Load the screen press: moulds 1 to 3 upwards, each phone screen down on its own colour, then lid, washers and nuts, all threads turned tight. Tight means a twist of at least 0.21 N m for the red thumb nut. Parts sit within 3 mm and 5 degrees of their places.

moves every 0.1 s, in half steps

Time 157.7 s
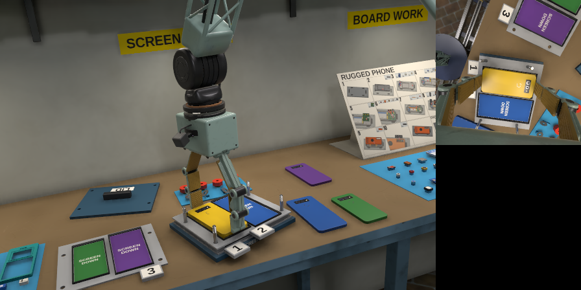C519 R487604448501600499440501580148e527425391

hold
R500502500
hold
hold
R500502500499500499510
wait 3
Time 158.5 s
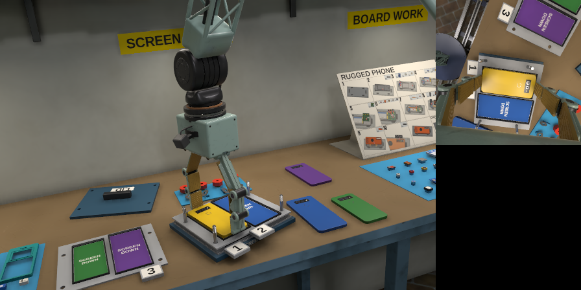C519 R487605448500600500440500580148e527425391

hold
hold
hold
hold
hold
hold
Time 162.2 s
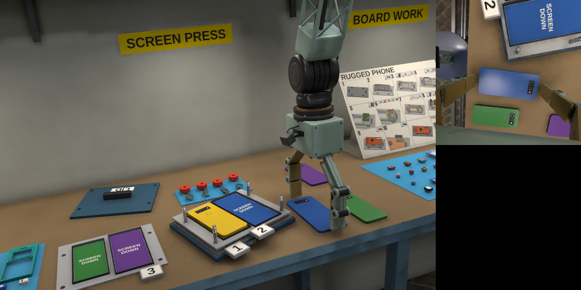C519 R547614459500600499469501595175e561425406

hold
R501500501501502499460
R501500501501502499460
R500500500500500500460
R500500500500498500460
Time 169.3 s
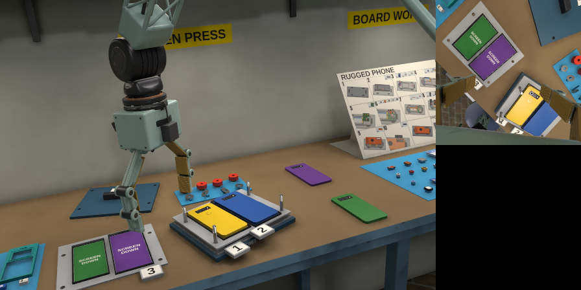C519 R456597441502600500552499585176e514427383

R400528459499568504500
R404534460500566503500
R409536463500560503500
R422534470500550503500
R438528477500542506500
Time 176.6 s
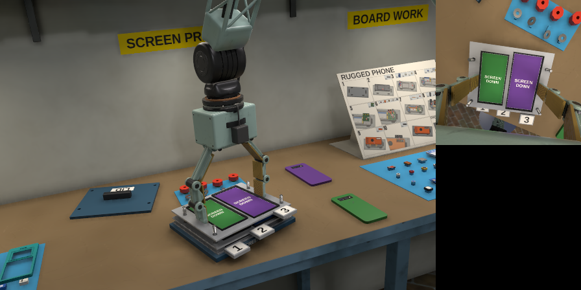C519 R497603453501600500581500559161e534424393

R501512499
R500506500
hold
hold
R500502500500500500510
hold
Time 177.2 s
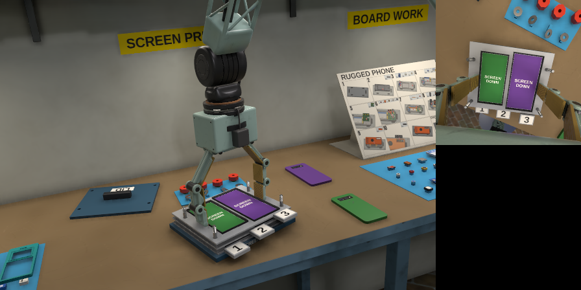C519 R497604453500600500581500559162e533424394

hold
hold
hold
hold
R503486500500498500500
R510472501500494500481
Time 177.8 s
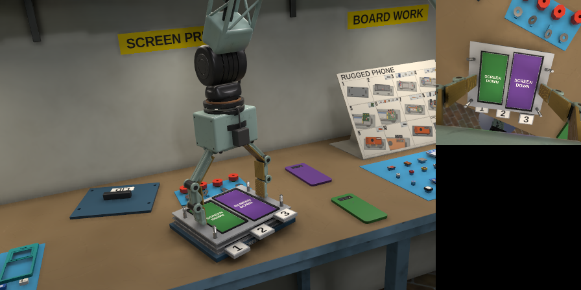C519 R497603453500600500580500560172e533424394

R534462503500484500500
R561466507500472500500
R591468511500458500500
R607470514499450499500
R616480514499446499500
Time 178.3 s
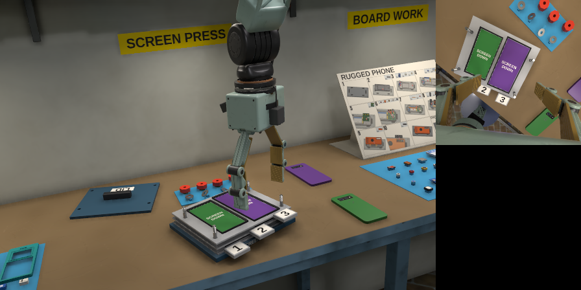C519 R517595455499600500556500583153e546417390

R616490514499446499500
R616504514500446497500
R616514514500446497500
R617522516501446496500
R616528514500446494500
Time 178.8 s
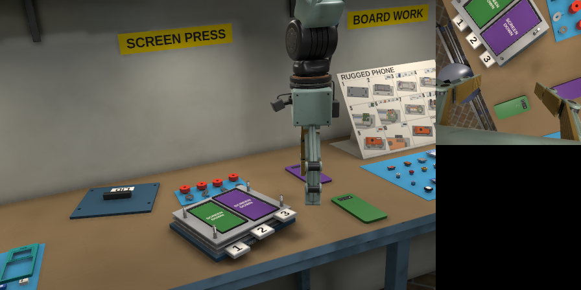C519 R547597459498600500510501600153e563415393

R613530514500448494500
R607530514501452496500
R595526510501458496500
R576522508501464496500
R552514507501476496500
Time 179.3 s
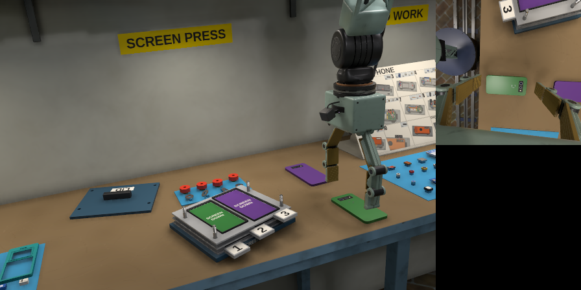C519 R571603462498600499471500596153e577418400

R533508504501486496500
R517504503501494496500
R508504503500496497500
R503502500500498497500
R500500500
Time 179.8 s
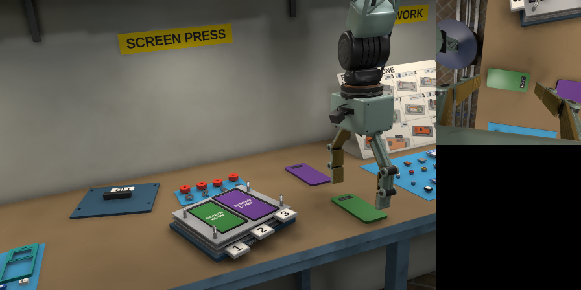C519 R574604462500600500466500594153e579419401

hold
hold
hold
R500510500
R500520500
R500532500
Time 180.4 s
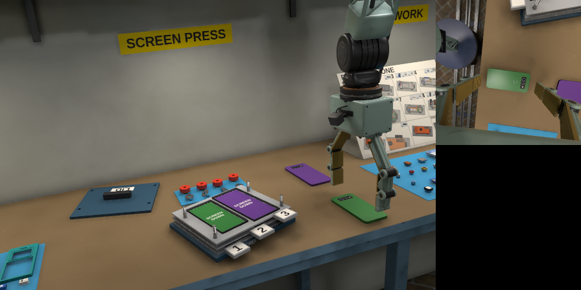C519 R574606462500600500466500594153e578420402

R500534500
R500528500
R500516500
R500506497
hold
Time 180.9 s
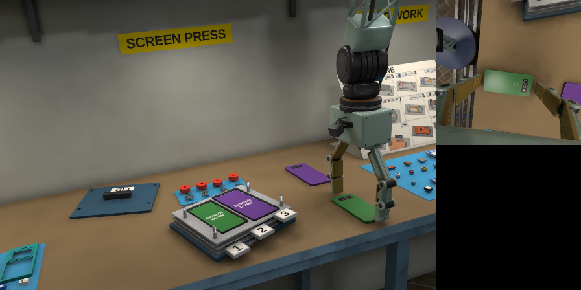C519 R574612462500600500466500594153e578423407

hold
R500500500500500500460
R500500500500500500460
R500500500500500500460
R500500500500500500460
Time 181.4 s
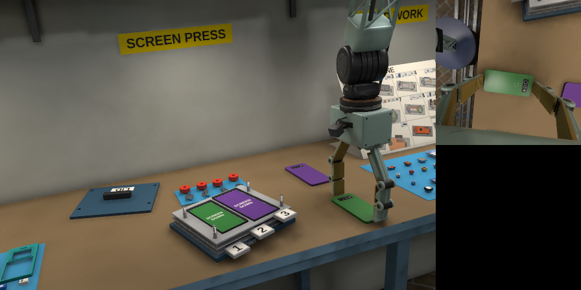C519 R574612462500600500466500594137e578423407

R500500500500500500460
R500500500500500500490
R500500500500500500490
R500500500500500500490
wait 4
R494490500
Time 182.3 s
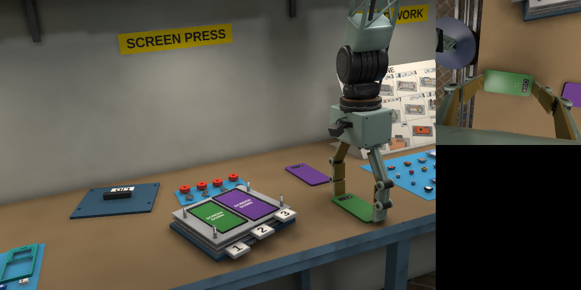C519 R574612462500600500466500594137e578423407

R483478497500498500500
R456464493500496500500
R431458490500494500500
R411452487500492500500
R402450484499490501500
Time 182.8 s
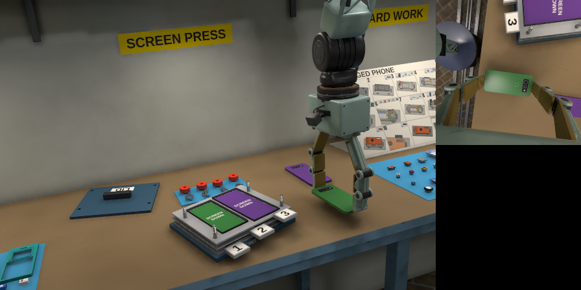C519 R559602460502600500462500592137e570418399

R398448483500490503500
R395452483499490504500
R394460482499490504500
R391470482497488503500
R388482482497488503500
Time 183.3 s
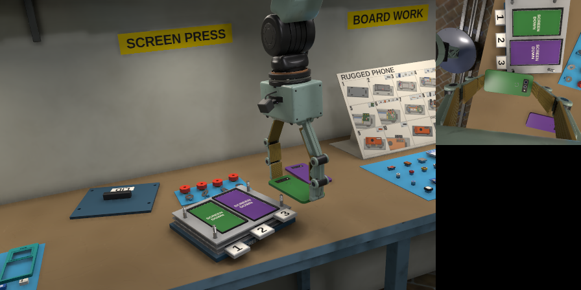C519 R532592455502600500453501588137e557414388

R387492483499488504500
R387506483500490506500
R385512482499490504500
R387518480499490504500
R393520483499490504500
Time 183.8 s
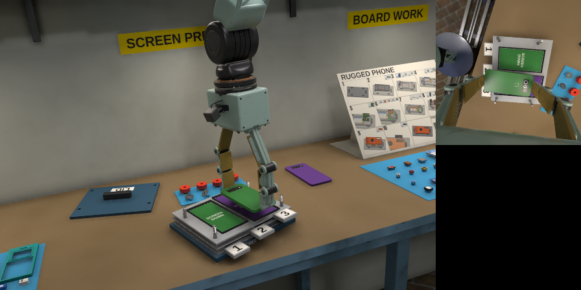C519 R503593450503600500445502584137e541417386

R405520484500490506500
R421518489500492506500
R446512492500494506500
R467508496
R484504499
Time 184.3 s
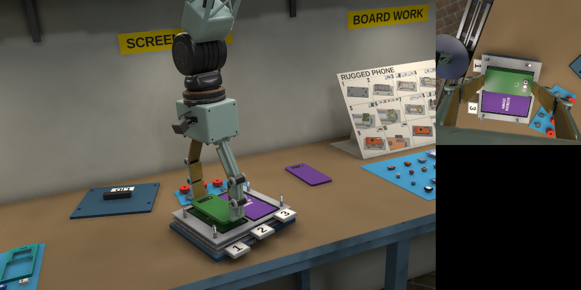C519 R488597448501600500441500581137e530421387

R493502499
R497500500
hold
hold
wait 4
R500506500
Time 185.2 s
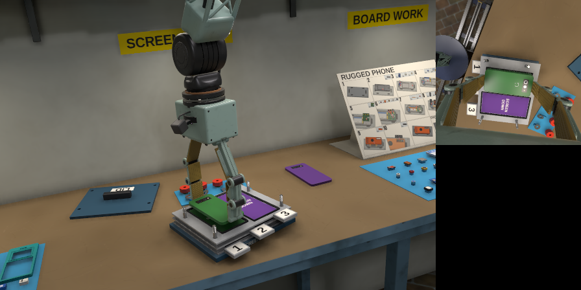C519 R487597448500600500441500581137e530421387

R501512499
R501516499500498500500
R500512500
R499512501500500500500
R500510500
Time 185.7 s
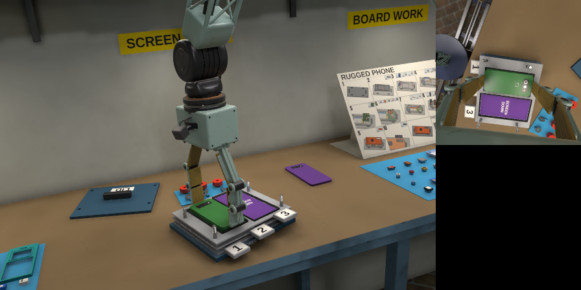C519 R487600448500600500441500580137e529423389

R500506500
hold
hold
hold
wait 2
R500502500500500500510
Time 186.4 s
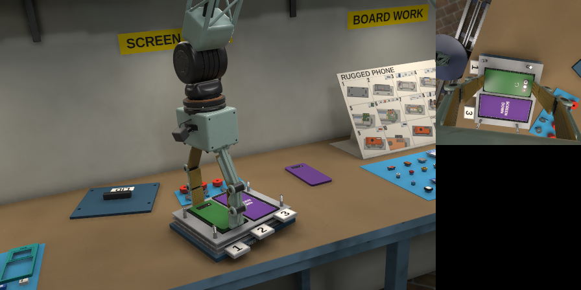C519 R487601448500600500441500581137e529423389

hold
hold
hold
hold
hold
R504488504500500500524
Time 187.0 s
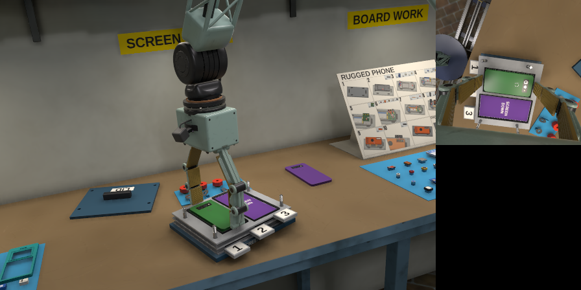C519 R487601448500600500441500581150e529423389

R511478511
R530476530500504500500
R547482549500506500500
R564482566500508500500
R572480575500508500500
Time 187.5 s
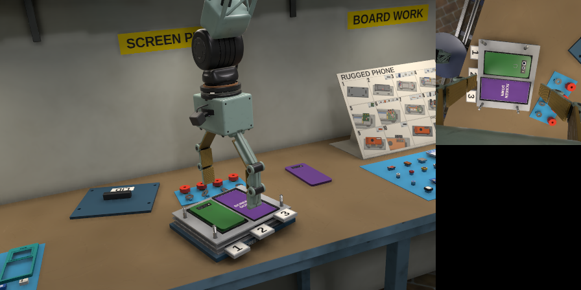C519 R498596459500600500444500583171e536422392

R576484582500508500500
R578490583501508499500
R578494583501510499500
R578500581503510497500
R578510581503510497500
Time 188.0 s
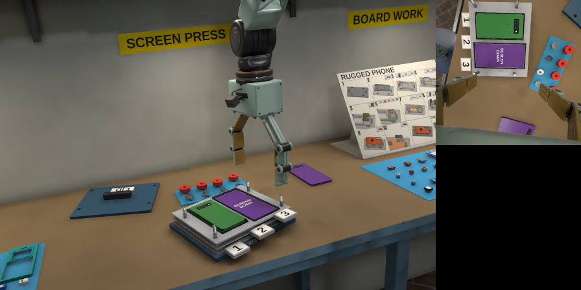C519 R518594480499600499451501587171e548425402

R576518579503508497500
R576524582503508497500
R575526581503510497500
R576526579503510497500
R575528581503508497500
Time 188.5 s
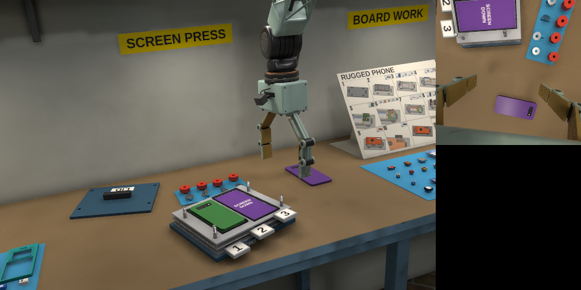C519 R537600500499600498458502591171e558434416

R575528578503508497500
R571526576504508499500
R564524566504508499500
R552520555504506499500
R535514538
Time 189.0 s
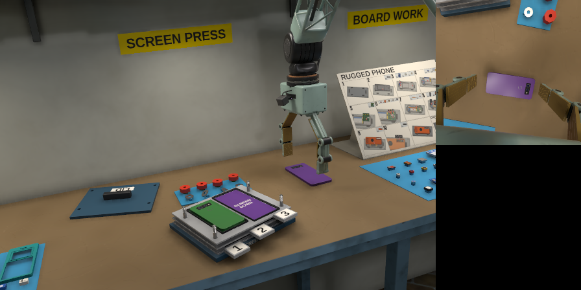C519 R554605517499600498464502593171e567444429

R521508524506502497500
R508504511
R503502506503502497500
hold
hold
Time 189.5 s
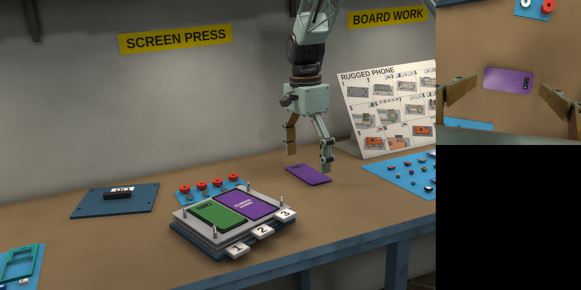C519 R556606520500600500465501594171e569446430

hold
hold
hold
R500508500
R500518500
R500530497
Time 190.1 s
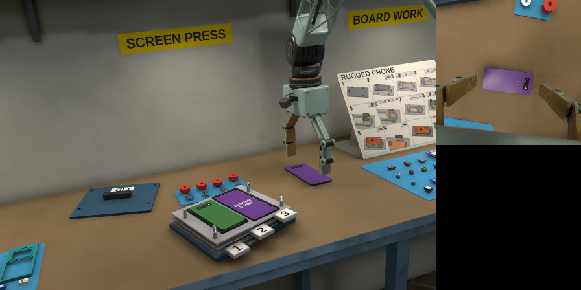C519 R556608520500600500465500594171e568447431

R500532497
R500528500
R500518500
hold
hold
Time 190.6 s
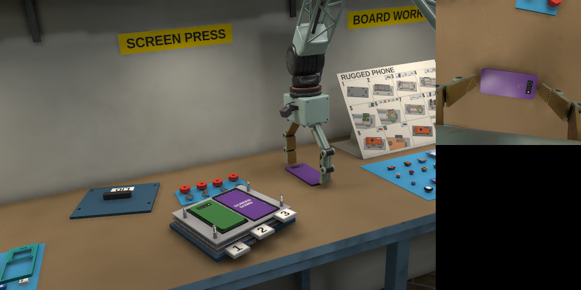C519 R556614519500600500465501594171e568449433

hold
R500500500500498500460
R500500500500498500460
R500500500500500500460
R500500500500500500460
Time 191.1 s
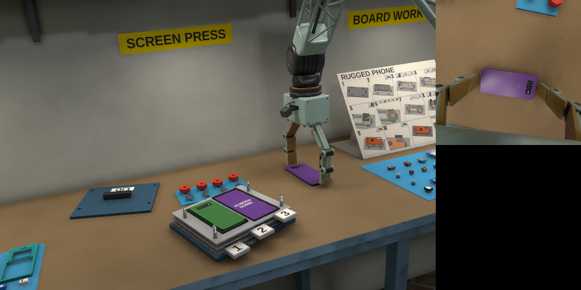C519 R556613519500600500465500594158e568449433

R500500500500500500460
R500500500500500500490
R499502501500500500490
R499502501500500500490
hold
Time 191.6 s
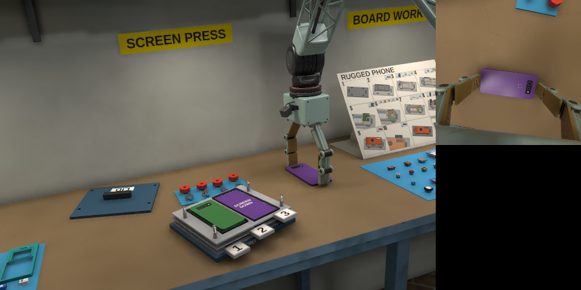C519 R556613519500600500465500594155e568449433

hold
hold
R500502500
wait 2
R496490496
R489478486500498500500
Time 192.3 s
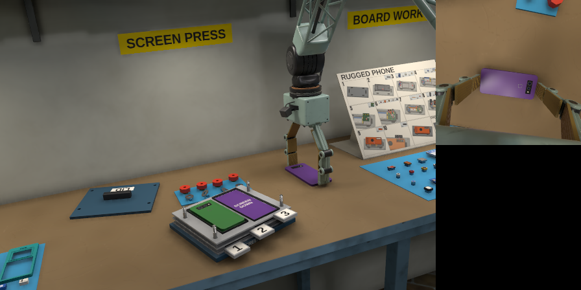C519 R556613519500600500465500594155e568449433

R470466465500496500500
R452462443500492500500
R436458428499490499500
R431456419497490500500
R428460419497490500500
